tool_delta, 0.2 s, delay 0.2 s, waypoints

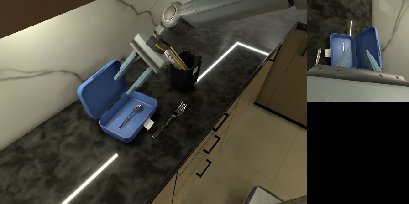R -95 516 583, -62 77 -17, -66 -40 64, 56. Camera 1531, 0 72 69, 100 -1 0

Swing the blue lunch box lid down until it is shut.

R517557485490495472500
